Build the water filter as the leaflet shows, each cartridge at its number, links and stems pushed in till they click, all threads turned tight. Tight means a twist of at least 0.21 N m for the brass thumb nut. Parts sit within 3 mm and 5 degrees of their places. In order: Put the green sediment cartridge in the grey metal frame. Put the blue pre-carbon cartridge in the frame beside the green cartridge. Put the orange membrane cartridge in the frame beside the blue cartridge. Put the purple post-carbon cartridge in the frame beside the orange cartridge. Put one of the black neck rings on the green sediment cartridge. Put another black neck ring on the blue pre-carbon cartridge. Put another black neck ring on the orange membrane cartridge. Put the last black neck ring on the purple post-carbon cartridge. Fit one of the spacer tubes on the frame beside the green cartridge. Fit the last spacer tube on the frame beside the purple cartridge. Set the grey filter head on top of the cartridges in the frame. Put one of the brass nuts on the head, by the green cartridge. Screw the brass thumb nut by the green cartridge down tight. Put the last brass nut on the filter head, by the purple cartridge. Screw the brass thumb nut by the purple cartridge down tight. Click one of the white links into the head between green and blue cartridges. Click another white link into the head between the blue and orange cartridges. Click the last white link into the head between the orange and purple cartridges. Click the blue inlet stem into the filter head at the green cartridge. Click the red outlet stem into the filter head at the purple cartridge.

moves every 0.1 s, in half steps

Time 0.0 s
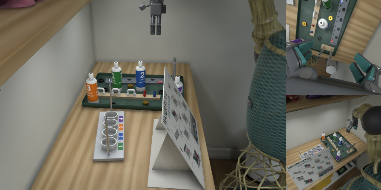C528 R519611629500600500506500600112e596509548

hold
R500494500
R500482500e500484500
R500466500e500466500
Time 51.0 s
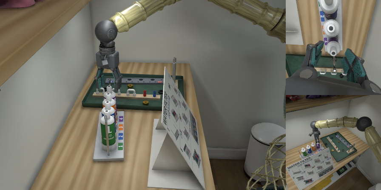C528 R466638532500600500405500532066e564548594

R499424513e514472507
R495440527
R491462545
R487476558
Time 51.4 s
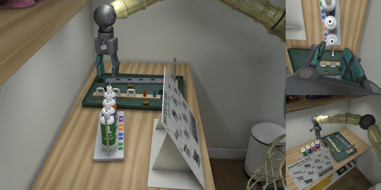C528 R465626540500600500405500532054e567543597

R485498575
R483514587
R481532596e500528549
R479540598e498534549
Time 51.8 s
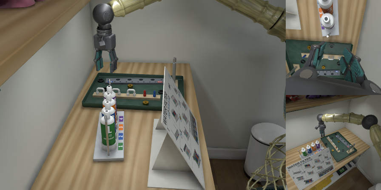C528 R461631559500600500405500532054e568546606

R479544596e499534545
R481546596e498534541
R483546593e498534537
R481546594e497538535
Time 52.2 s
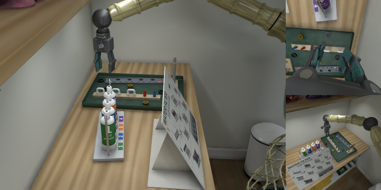C528 R457639577500600500405500532054e568553615

R480550592e497542533
R482556590e496544529
R484562583502500500500e495546524
R487568574
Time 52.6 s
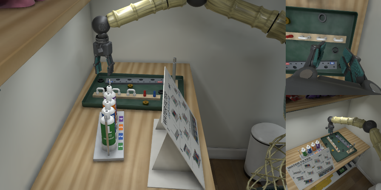C528 R453653598501600500405501532054e567563621

R488572560
R489576547
R494574530
R497568517
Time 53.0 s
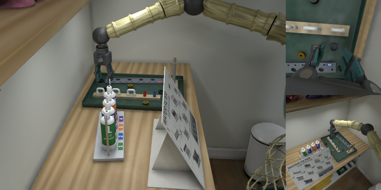C528 R451670607501600500405501532054e565574623

R499546506
R502528500
R502512498
R502506498
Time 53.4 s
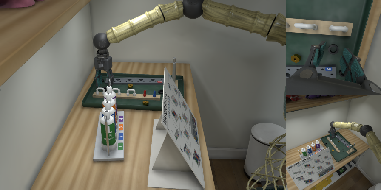C528 R451675608501600500405500532054e564578622

R500502498
hold
hold
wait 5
R502504498
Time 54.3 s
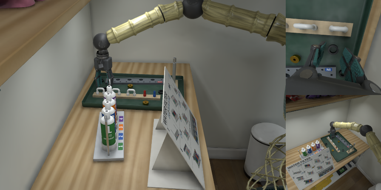C528 R451676608501600500405500532054e564578622

R502510498e501512506
R500518500
R500522502
R500518498
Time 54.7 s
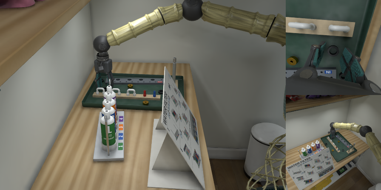C528 R451679608501600500405500532054e563581623

R502512498
R502506498
hold
R500500498500500500460
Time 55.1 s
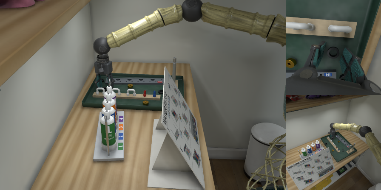C528 R451681608501600500405500532054e563582622

R500498500500500500460
R500498500500500500460
R502498500500500500468
hold
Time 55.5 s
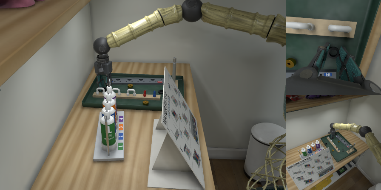C528 R451681608501600500405500532031e563582622

hold
hold
R500486498
R499470496
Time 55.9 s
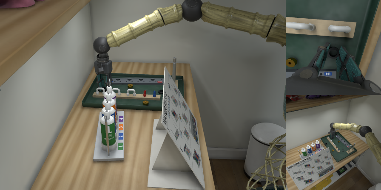C528 R451680608501600500405500532031e563581622

R500446490
R500430482
R497424468
R495428454
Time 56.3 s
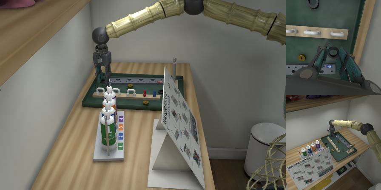C528 R451665603500600500405500532031e564573621

R491434435e496472470
R490440420
R490448410
R488454402
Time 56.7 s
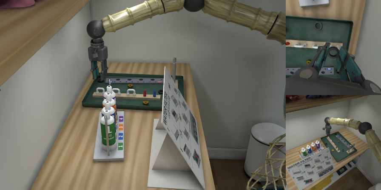C528 R448653585501600501405500532031e562567613

R489460396
R488464394
R493468395e485496440
R497468395
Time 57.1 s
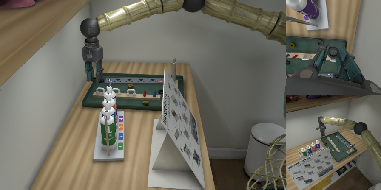C528 R446646563501600501405501532031e559565599

R502468393
R506466392
R513466393
R517468396e500484451
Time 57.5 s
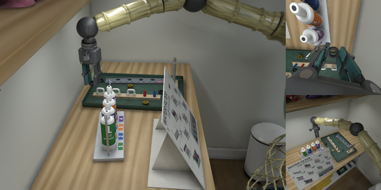C528 R448639540501600501405500532031e558561585

R522468397498500500500
R526466399
R530466400
R536468399
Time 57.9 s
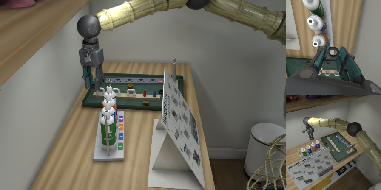C528 R454632518500600500405500532031e559556575

R541468402e510472457
R541468404e510476461
R542470406e510478457
R542474406e511480453
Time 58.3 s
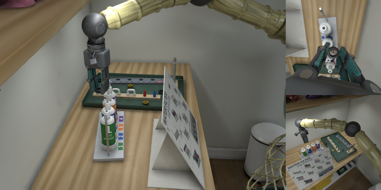C528 R463625497500600500405500532031e561550565

R539488412e509488455
R534506426e504496460
R524528448e501506473
R514542469e495514487
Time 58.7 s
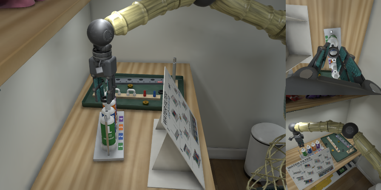C528 R469627484500600501405500532031e562549557

R505540487e493516495
R501528496e495510497
R502516500e496508501
R502506500
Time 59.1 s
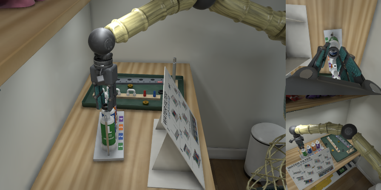C528 R469633482501600500405501532031e561552556

R500502500
hold
hold
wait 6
R500508500
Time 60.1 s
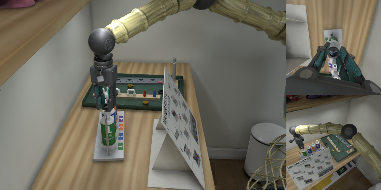C528 R469634482500600500405500532031e561552556

R500516502
R500524502
R500526500
R502530500
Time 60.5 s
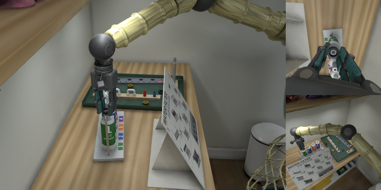C528 R469638483501600500405501532031e560554556

R500534500
R500530500500500502500
R500520500
R502508500
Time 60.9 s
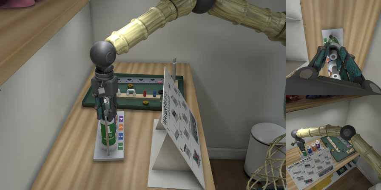C528 R469645483500600500405500532031e559556556

hold
R500500500
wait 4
R500502500
hold
hold
R500502500500500500515
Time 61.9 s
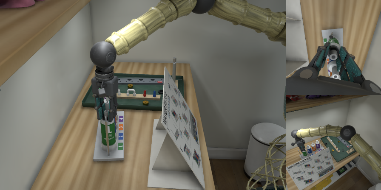C528 R469645483500600500405500532031e559556556

hold
hold
hold
R502490500
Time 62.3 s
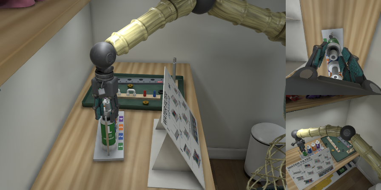C528 R469645483500600500405500532046e559556556

R502478500
R503462504
R504444507e507476513
R510440518500500500508
